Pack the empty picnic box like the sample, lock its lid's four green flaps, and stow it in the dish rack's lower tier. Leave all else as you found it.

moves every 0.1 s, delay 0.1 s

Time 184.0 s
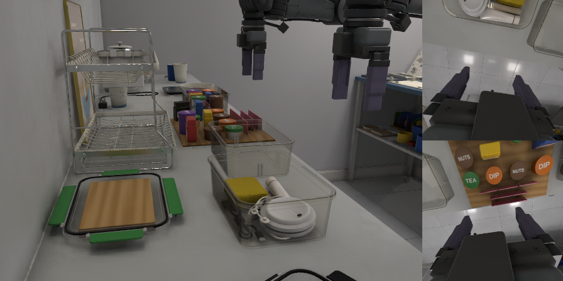C517 R529538538500600500478500598094e604489590 L565535423500600500478500598094e639491474

hold
B502503500
B506510500
B511520500
B516531500
B521540501
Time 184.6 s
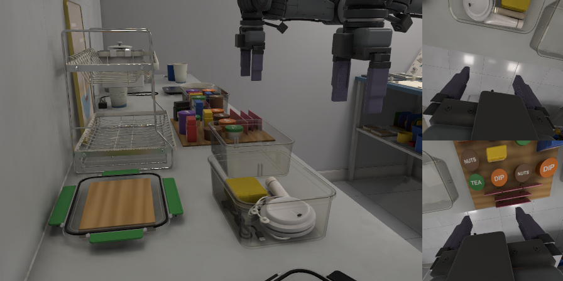C517 R528538534500600500478500598094e602489585 L564536418500600500478500598094e638491469

B526546501
B529551500
B530554500
B531556501
B531555501
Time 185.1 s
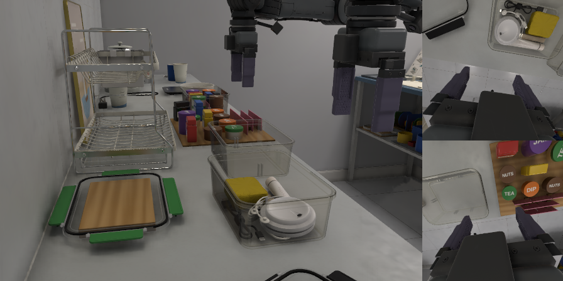C517 R519538501500600500478500598094e594489557 L555535386500600500478500598094e629491440

B529553500
B526548500
B523542500
B519535501
B514526501
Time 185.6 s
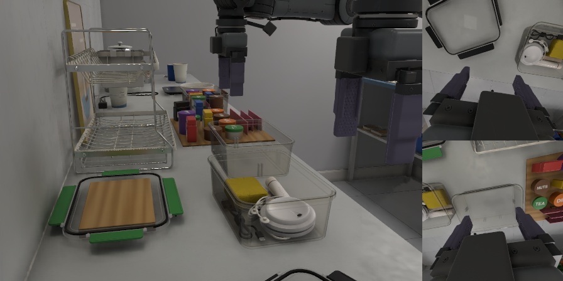C517 R511538473500600500478500598094e585489526 L547535358500600500478500598094e621491410

B509516500
hold
hold
hold
hold
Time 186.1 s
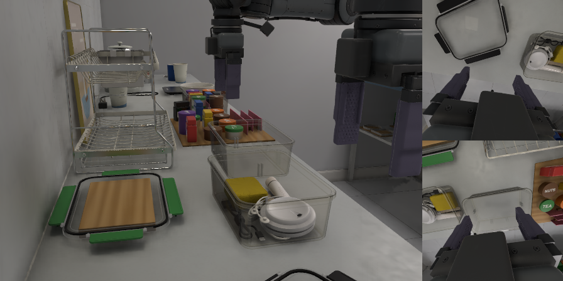C517 R508538465500600500478500598094e582489517 L545535350500600500478500598094e618491401

hold
hold
hold
R503506518500493500478
R506512536500486500500
R508514544500483500500
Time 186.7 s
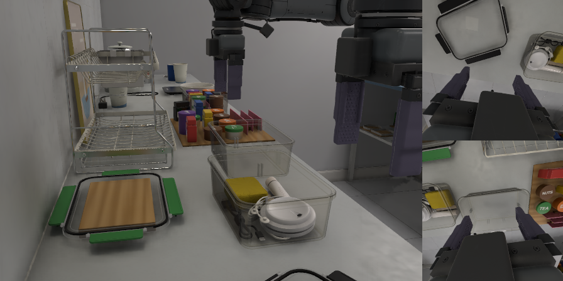C517 R509540470500600500471500596094e584489519 L544535350500600500478500598094e618491401

R507513542500483500500
R506514542500484500500
R507514542500484500500
R507514542501483500500
R507514542501483500500
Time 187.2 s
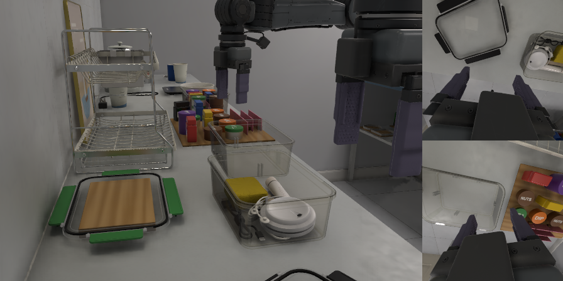C517 R512547492500600499444501583072e596492526 L545535350500600500478500598094e618491401

R506513542500484500500
R507513542500484500500
R507514541500484500500
R507513539500485500500
R504508524500490500500
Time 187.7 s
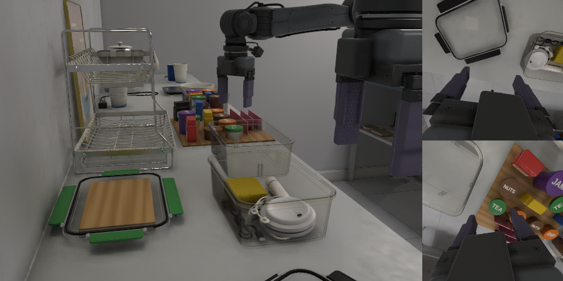C517 R516556517500600500419500559072e603492530 L545535350500600500478500598094e618491401

hold
hold
hold
R500513501
R500528501
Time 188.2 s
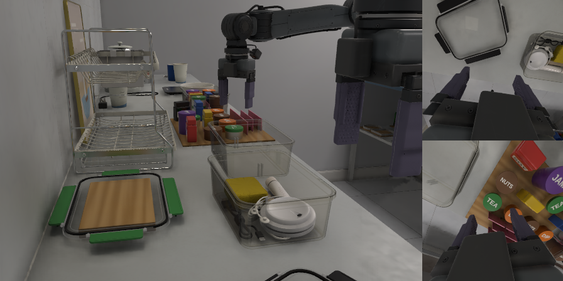C517 R517558521500600500416500554072e604492531 L545535350500600500478500598094e618491401

R501533501
R500531500
R500526500
R500518500
R500509500
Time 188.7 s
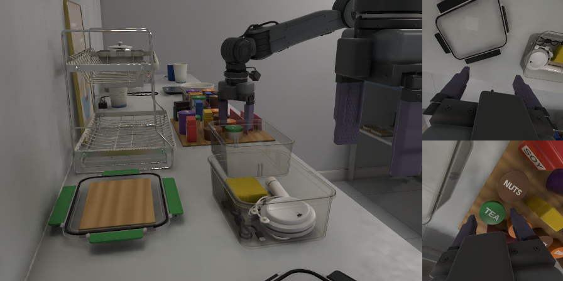C517 R517574522500600500416500554072e600491539 L545535350500600500478500598094e618491401

hold
hold
R500499500501500500476
hold
hold
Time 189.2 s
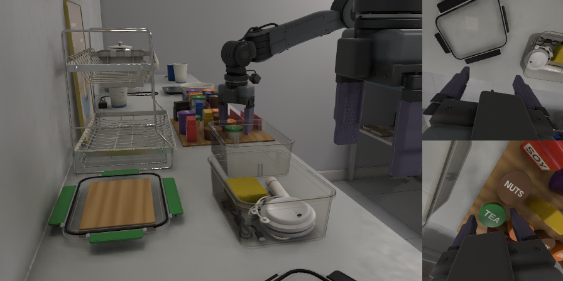C517 R517575521500600501416500554072e599491540 L545535350500600500478500598094e618491401

hold
hold
hold
hold
hold
R500486500
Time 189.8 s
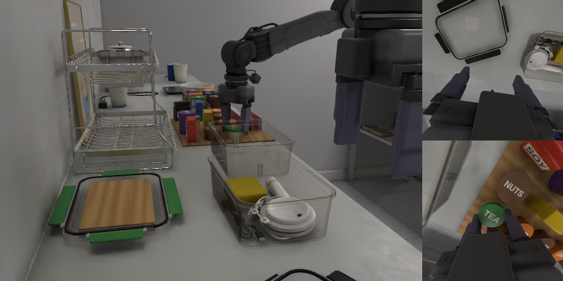C517 R517575521500600501416500554053e599491540 L545535350500600500478500598094e618491401

R500470500
R500460498
R500458495
R500467483
R499480468
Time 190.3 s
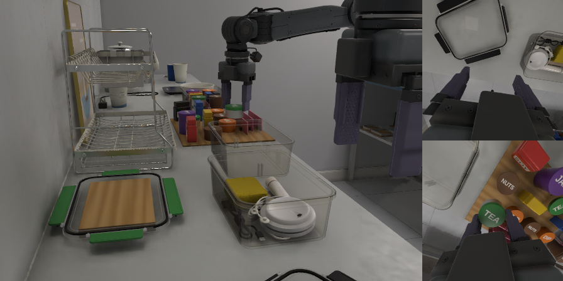C517 R517559521500600500416500554053e604492533 L545535350500600500478500598094e618491401

R499491456
R499497449499500500500
R500500447
R499500446
R499500447
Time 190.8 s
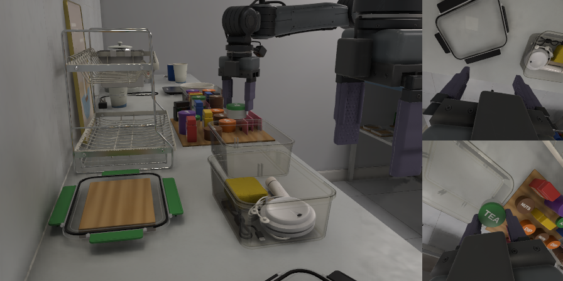C517 R517554494500600500416500554053e599492530 L545535350500600500478500598094e618491401

R500500446
R500500446
R499500446
R499500447
R500499451
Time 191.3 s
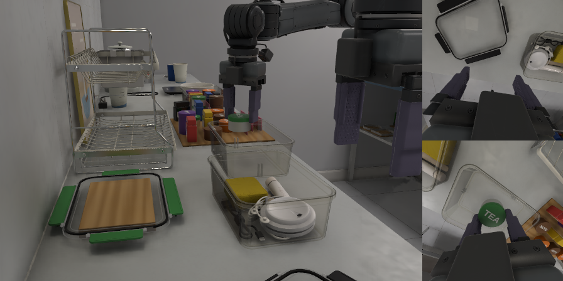C517 R517554464500600500416500554053e588490522 L545535350500600500478500598094e618491401

R500499470
hold
hold
hold
R501512501
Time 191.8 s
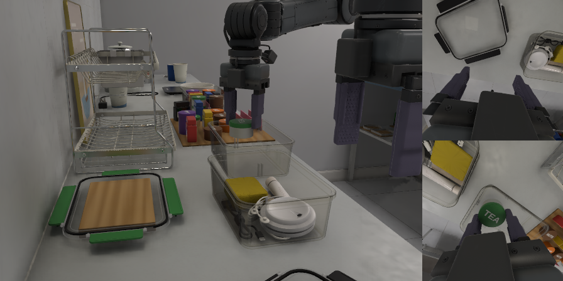C517 R517554453500600500416500554053e582488515 L545535350500600500478500598094e618491401

R502525503
R501531504
R500531502
R500529500
R500526500
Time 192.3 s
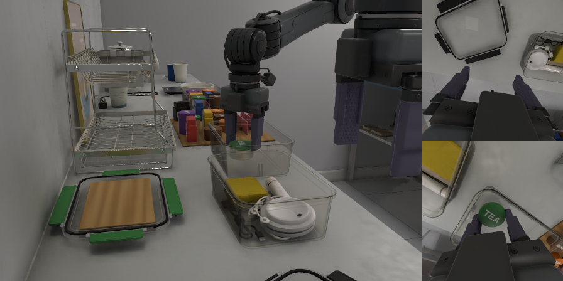C517 R518568454500600500416500554053e579488516 L545535350500600500478500598094e618491401

R500520500
R500514500500501500510
R500507500500501500506
hold
hold
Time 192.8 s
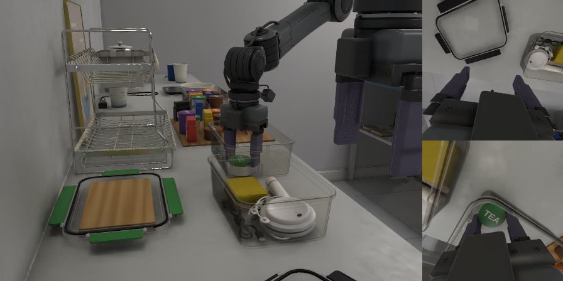C517 R518576454500600500416500555060e576486514 L545535350500600500478500598094e618491401

hold
hold
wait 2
R500483499
R500466499
R500459501
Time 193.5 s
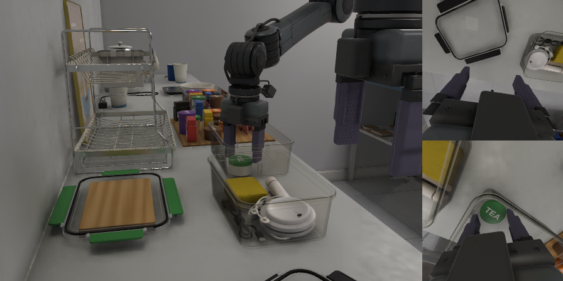C517 R518571454500600500416500555059e577487515 L545535350500600500478500598094e618491401

R500459507500500500513
R498472523500501500500
R497489541501503500500
R497498552501505500500
R496500554500505500500
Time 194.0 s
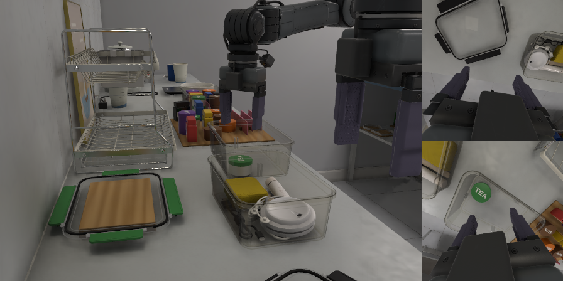C517 R517556467500600500418500558072e586490521 L545535350500600500478500598094e618491401

R496501554500505500500
R496501553500505500500
R496501553500505500500
R495501553501505500500
R495501554501505500500
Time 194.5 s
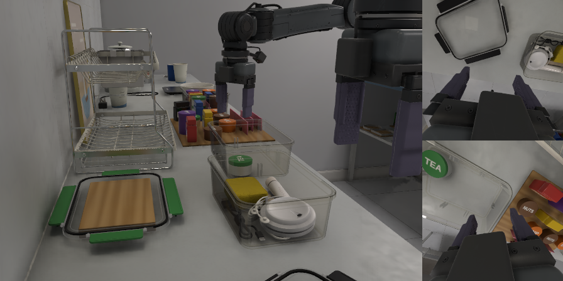C517 R514557497500600499424500565072e596492530 L545535350500600500478500598094e618491401

R496500554500504500500
R496500553500505500500
R496501553501505500500
R496501553501505500500
R496500549500504500500
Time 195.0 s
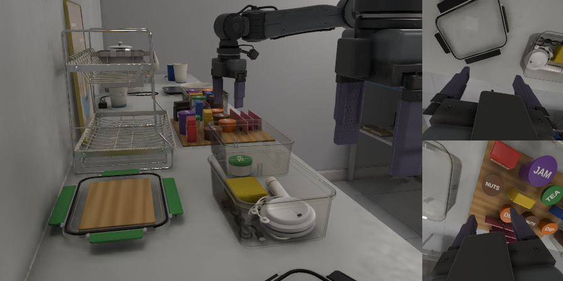C517 R511557527500600500431500572072e600492532 L545535350500600500478500598094e618491401

R497500530500503500500
hold
hold
R500500500
R500502501
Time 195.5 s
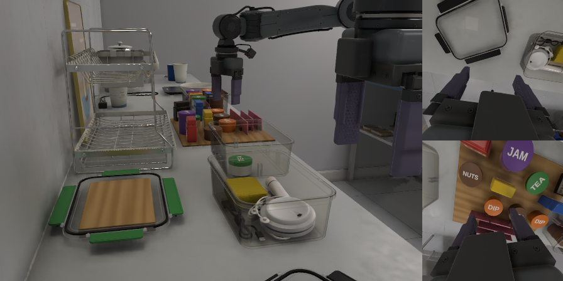C517 R510557537500600500433500575072e598492532 L545535350500600500478500598094e618491401

R500514500
R500526499
R500532500
R500532500
R500526500
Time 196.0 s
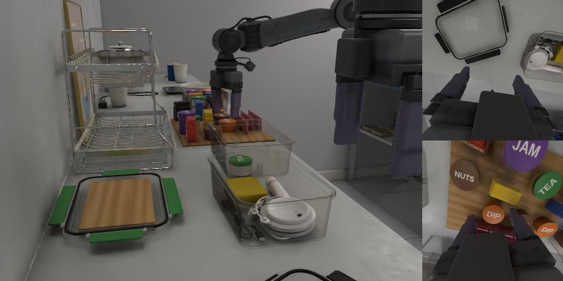C517 R510569537500600500433500575072e597492537 L545535350500600500478500598094e618491401

R500518500
R500509500
hold
hold
R500499500500500500476
hold
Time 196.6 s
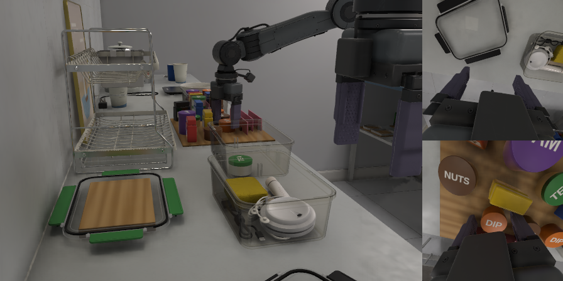C517 R510575537500600500433500575072e595491540 L545535350500600500478500598094e618491401

hold
hold
hold
hold
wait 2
R500487500
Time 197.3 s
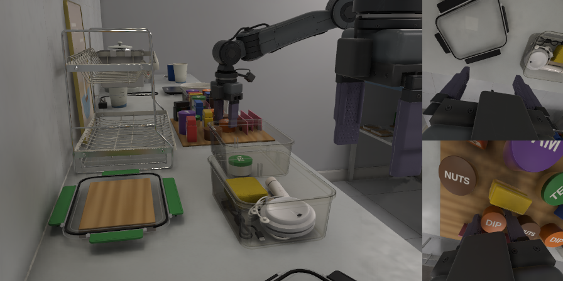C517 R510575537500600500433500575051e595491540 L545535350500600500478500598094e618491401

R500472500
R499462499
R500459497500499499500
R504466487500498499500
R507478475500496500500
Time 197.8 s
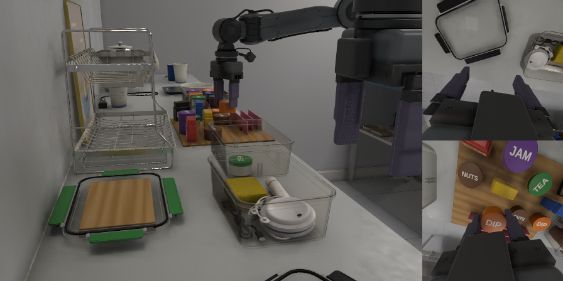C517 R510558536500600500433500574051e598492534 L545535350500600500478500598094e618491401

R511490463500494500500
R513497455500493500500
R514500451500493500500
R513500451500493500500
R513500452500493500500
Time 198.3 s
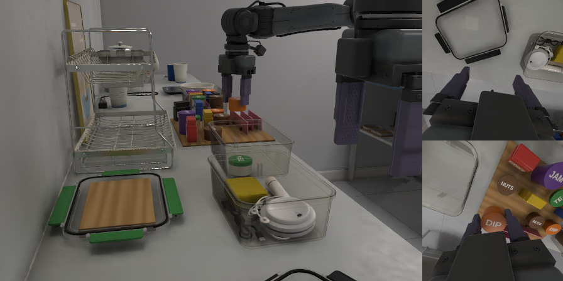C517 R517554513500600501425499566051e604492531 L545535350500600500478500598094e618491401

R513500452499492500500
R514500451499492499500
R512500454500493499500
R507500472500496500500
hold
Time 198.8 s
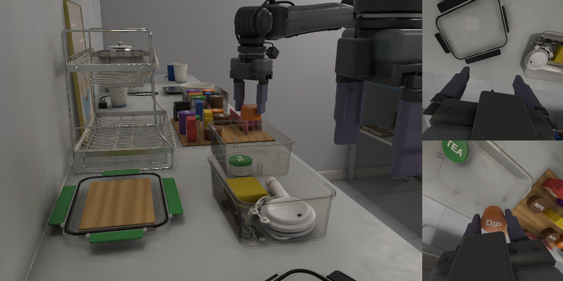C517 R525554488500600501416500554051e602492531 L545535350500600500478500598094e618491401

hold
R500500500
R500502499
R500512500
R499523501
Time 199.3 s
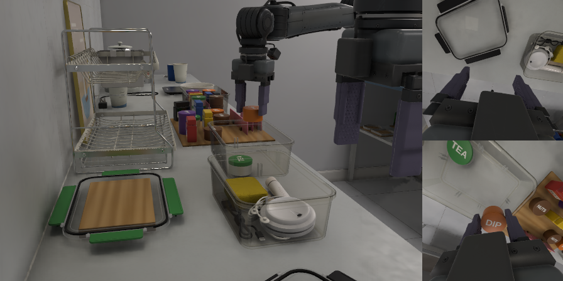C517 R525554487500600500416500554051e602492531 L545535350500600500478500598094e618491401

R499529501
R500530500
R500529500
R500525500
R500519501
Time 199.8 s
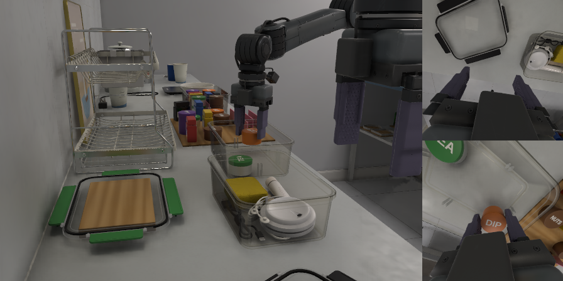C517 R525571488500600501416500555051e597492535 L545535350500600500478500598094e618491401

R500513500500500500510
R500507500500500500508
hold
hold
hold
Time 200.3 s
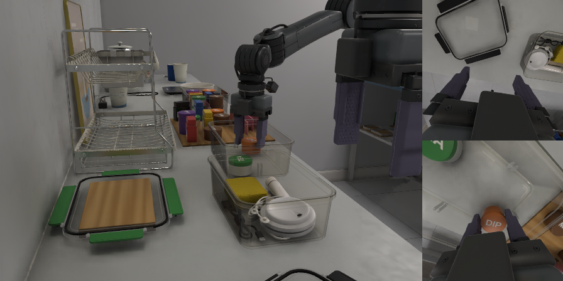C517 R525576488500600500416500555052e594491536 L545535350500600500478500598094e618491401

hold
hold
hold
R500487500
R500472500
R500464499
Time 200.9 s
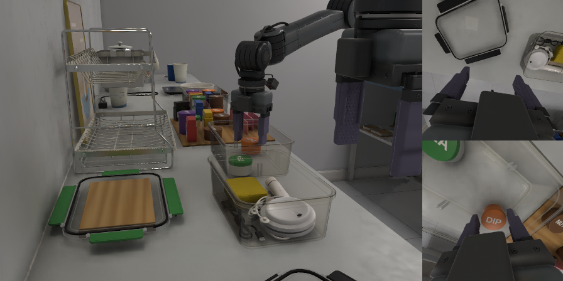C517 R525572488500600500416500554059e595492536 L545535350500600500478500598094e618491401

R498462501500501500513
R491470510500503500500
R483482519500505500500
R475493527500507500500
R470498531500509500500
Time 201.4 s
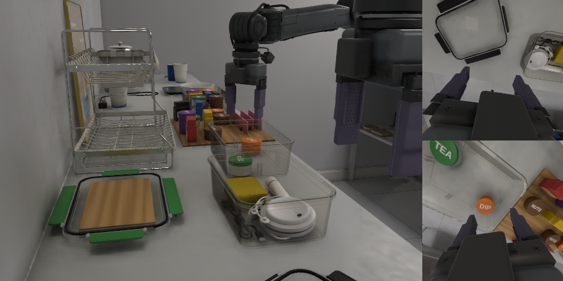C517 R521557492500600500418500558072e600492532 L545535350500600500478500598094e618491401

R468501534500509500500
R468501534500509500500
R469501534500509500500
R471501532501509500500
R482500520501506500500
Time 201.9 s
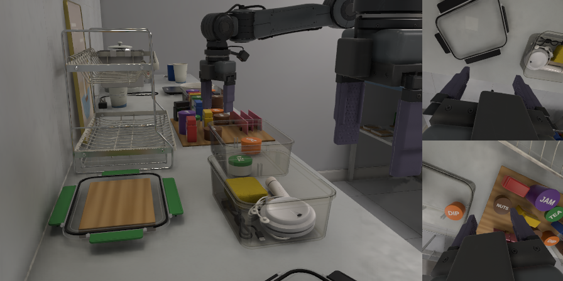C517 R502557512500600499431501572072e590491530 L545535350500600500478500598094e618491401

hold
hold
hold
R499514501
R500528500
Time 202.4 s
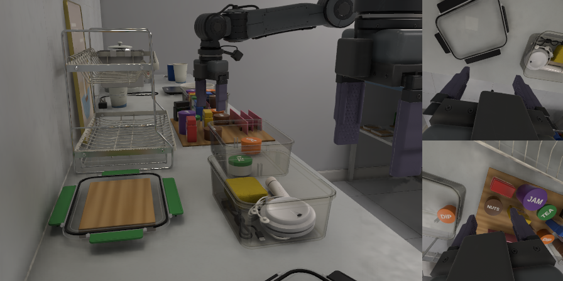C517 R499557515500600500433500575072e586491531 L545535350500600500478500598094e618491401

R501533500
R500532500500500501500
R500525500
R500518500
R499509500
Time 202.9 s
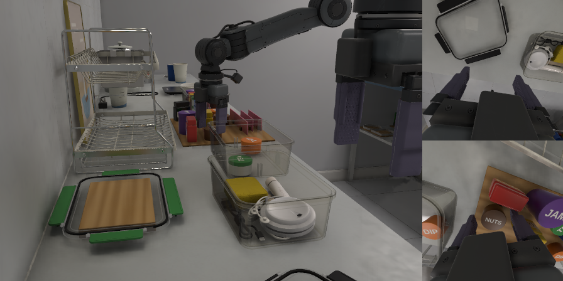C517 R499574515500600500433500575072e582490535 L545535350500600500478500598094e618491401

R500502500
hold
R501500500500500500476
hold
hold
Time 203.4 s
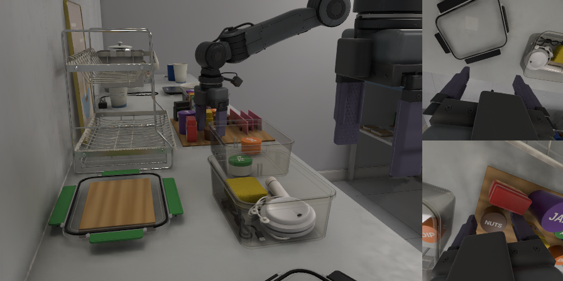C517 R499575515500600500433500575072e581489535 L545535350500600500478500598094e618491401

hold
hold
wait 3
R500487500
R500473500
R500463499
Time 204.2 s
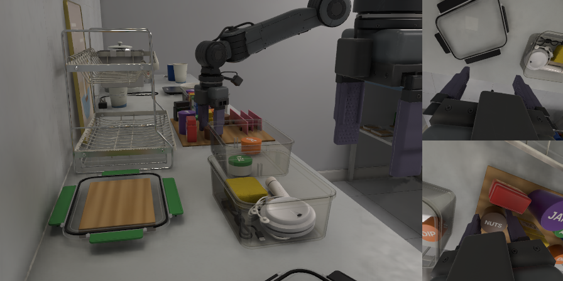C517 R499575515500600500433500575053e582490535 L545535350500600500478500598094e618491401

R500459498500501499500
R505466491500506499500
R510476481500512500500
R517489470500519500500
R520497463500524500500
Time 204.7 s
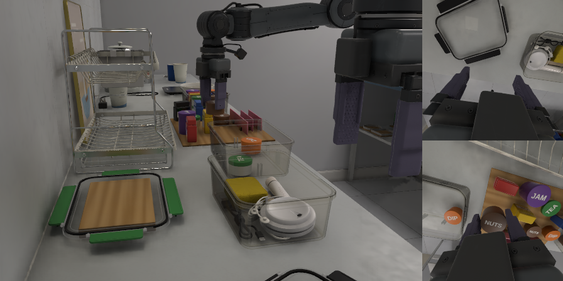C517 R500556512500600500438500579053e589491529 L544535350500600500478500598094e618491401

R521500460500525500500
R521500460500526500500
R521500460500526500500
R521500460499525500500
R521500460499525500500
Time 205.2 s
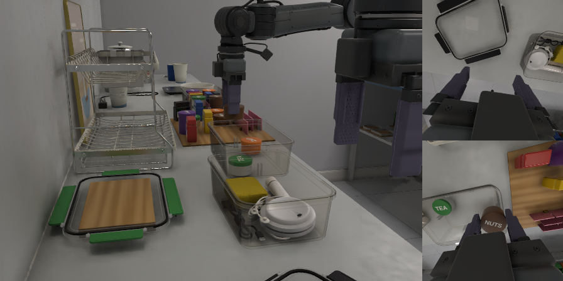C517 R512554492500600500480499598053e595492528 L545535350500600500478500598094e618491401

R522500460500526500500
R522500460500526500500
R521500460499526500500
R521500460499525500500
R520500463500523499500
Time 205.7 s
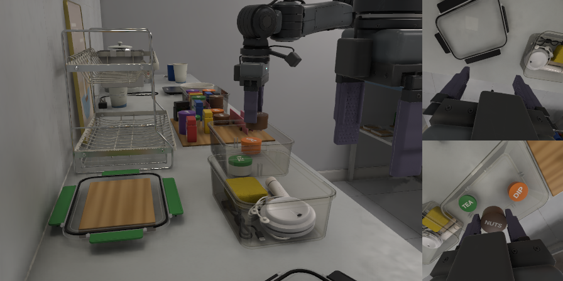C517 R525554467499600500534500594053e595491525 L545535350500600500478500598094e618491401

R512500478500515499500
R503500493
R500500500
hold
R500501500
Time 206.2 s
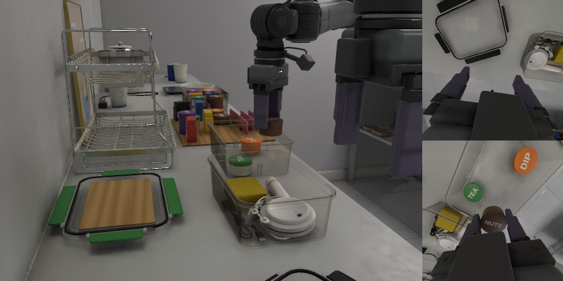C517 R531554457500600500555500584053e593491521 L545535350500600500478500598094e618491401

R500512501
R500524501
R500530500
R500531500
R500528500
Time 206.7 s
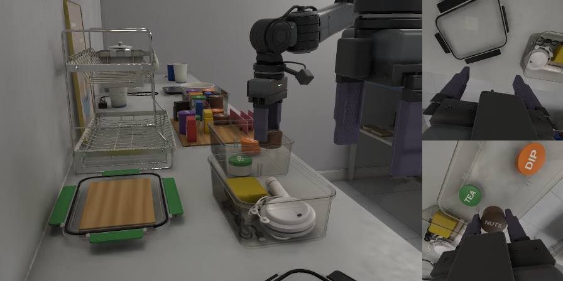C517 R531561457501600500555500584053e594491518 L545535350500600500478500598094e618491401

R500525500
R500520500
R500514500500500501510
R500506500500500501507
R500501500500500500500
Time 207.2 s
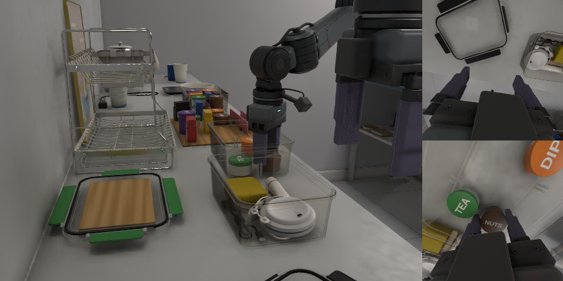C517 R531575457500600500555500584053e594490513 L545535350500600500478500598094e618491401

hold
hold
hold
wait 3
R500484500
R500468501
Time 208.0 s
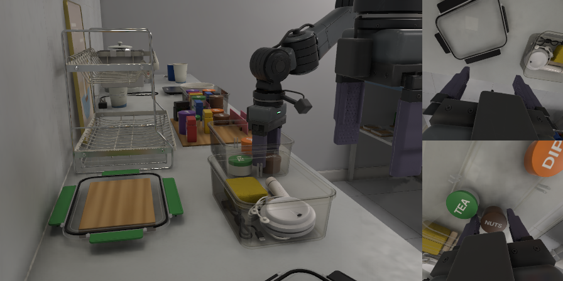C517 R531576457500600500555500584059e594490513 L545535350500600500478500598094e618491401

R499459501
R499459505500501500460
R498473521500506500460
R498490540501511499460
R497499551501513499500
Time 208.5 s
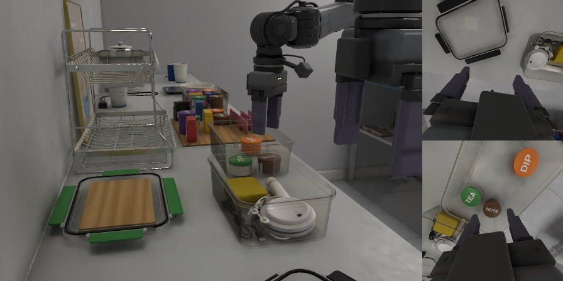C517 R530557461499600499558501582060e595491522 L544535350500600500478500598094e618491401

R495502552500514500500
R495504552500515500468
R496504553501515500500
R496503553501514500500
R496503553500514500500
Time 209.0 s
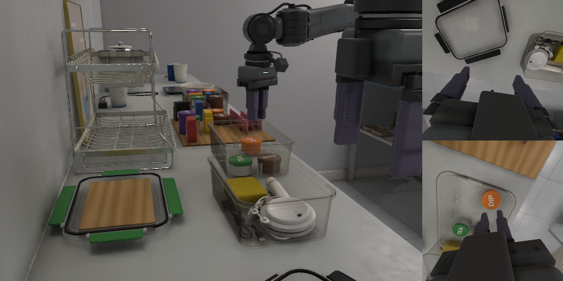C517 R528558490500600500578500563020e606492531 L545535350500600500478500598094e618491401

R496504552500514500500
R496504552501514501500
R495503552501514501500
R496503553500514500500
R495503552500515500500
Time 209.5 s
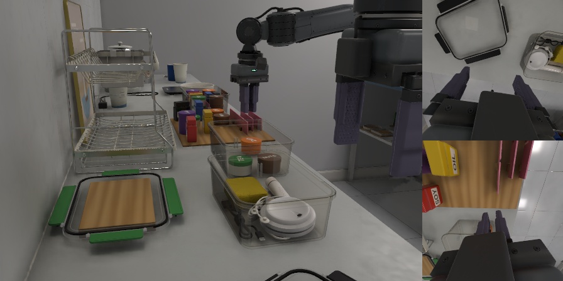C517 R526560516500600500591500542015e612491530 L545535350500600500478500598094e618491401

R495503548501514500500
R498502530501508500500
hold
R500500500
hold
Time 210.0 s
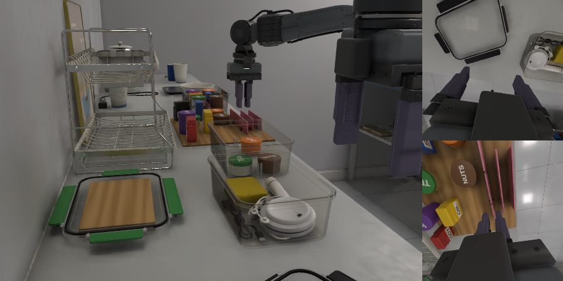C517 R523561539500600500598500522015e610491526 L545535350500600500478500598094e618491401

R499500502
R497503512
R495506523
R494508527
R495511524
